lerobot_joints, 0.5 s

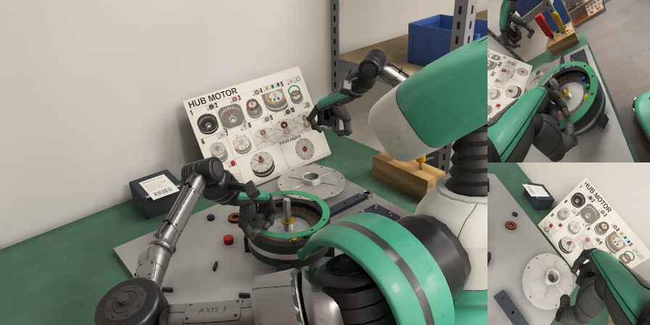R joints 69 45 -35 94 61 -87 11, 595 -239 193, -1 0 -100, 94 33 -1, 26, tips 16 18 107, 16 75 108, 6 44 74, -10 40 66, -22 39 59. L joints 80 53 -69 107 103 -67 -24, 456 87 115, -11 -4 -99, -26 97 -2, 2, tips 17 -34 106, 19 -57 108, 6 -45 63, -10 -43 56, -22 -41 51. Torso joints 237. Base. Camera -269 554 742, 76 -46 -46, -56 -83 -9
{"right_j1.pos": 68.6, "right_j2.pos": 45.0, "right_j3.pos": -34.8, "right_j4.pos": 94.0, "right_j5.pos": 61.0, "right_j6.pos": -87.2, "right_j7.pos": 11.1, "right_grip.pos": 28, "right_thumb_x.pos": 16.3, "right_thumb_y.pos": 18.1, "right_thumb_z.pos": 106.8, "right_index_x.pos": 16.4, "right_index_y.pos": 75.4, "right_index_z.pos": 107.7, "right_middle_x.pos": 6.1, "right_middle_y.pos": 43.7, "right_middle_z.pos": 74.2, "right_ring_x.pos": -9.8, "right_ring_y.pos": 40.1, "right_ring_z.pos": 66.2, "right_little_x.pos": -21.7, "right_little_y.pos": 38.6, "right_little_z.pos": 59.4, "left_j1.pos": 79.9, "left_j2.pos": 52.8, "left_j3.pos": -68.7, "left_j4.pos": 107.3, "left_j5.pos": 102.8, "left_j6.pos": -67.3, "left_j7.pos": -23.7, "left_grip.pos": 2, "left_thumb_x.pos": 17.3, "left_thumb_y.pos": -33.9, "left_thumb_z.pos": 106.2, "left_index_x.pos": 18.7, "left_index_y.pos": -57.4, "left_index_z.pos": 107.5, "left_middle_x.pos": 6.0, "left_middle_y.pos": -44.7, "left_middle_z.pos": 63.1, "left_ring_x.pos": -9.8, "left_ring_y.pos": -43.1, "left_ring_z.pos": 55.6, "left_little_x.pos": -21.8, "left_little_y.pos": -41.4, "left_little_z.pos": 50.8, "t1.pos": 236.6, "forward.pos": 0.0, "left.pos": 0.0, "turn_left.pos": 0.0}

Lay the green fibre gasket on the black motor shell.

{"right_j1.pos": 68.6, "right_j2.pos": 45.0, "right_j3.pos": -34.8, "right_j4.pos": 94.1, "right_j5.pos": 61.0, "right_j6.pos": -87.2, "right_j7.pos": 11.1, "right_grip.pos": 28, "right_thumb_x.pos": 15.9, "right_thumb_y.pos": 18.4, "right_thumb_z.pos": 106.8, "right_index_x.pos": 16.4, "right_index_y.pos": 75.5, "right_index_z.pos": 107.6, "right_middle_x.pos": 6.6, "right_middle_y.pos": 43.5, "right_middle_z.pos": 73.8, "right_ring_x.pos": -9.9, "right_ring_y.pos": 40.3, "right_ring_z.pos": 66.3, "right_little_x.pos": -21.5, "right_little_y.pos": 38.6, "right_little_z.pos": 59.5, "left_j1.pos": 79.5, "left_j2.pos": 53.5, "left_j3.pos": -68.6, "left_j4.pos": 108.5, "left_j5.pos": 102.2, "left_j6.pos": -66.1, "left_j7.pos": -22.7, "left_grip.pos": 0, "left_thumb_x.pos": 16.7, "left_thumb_y.pos": -36.0, "left_thumb_z.pos": 105.0, "left_index_x.pos": 19.5, "left_index_y.pos": -52.9, "left_index_z.pos": 105.0, "left_middle_x.pos": 6.0, "left_middle_y.pos": -44.7, "left_middle_z.pos": 63.0, "left_ring_x.pos": -9.9, "left_ring_y.pos": -43.3, "left_ring_z.pos": 55.3, "left_little_x.pos": -21.3, "left_little_y.pos": -41.1, "left_little_z.pos": 51.7, "t1.pos": 236.6, "forward.pos": 0.0, "left.pos": 0.1, "turn_left.pos": 0.0}
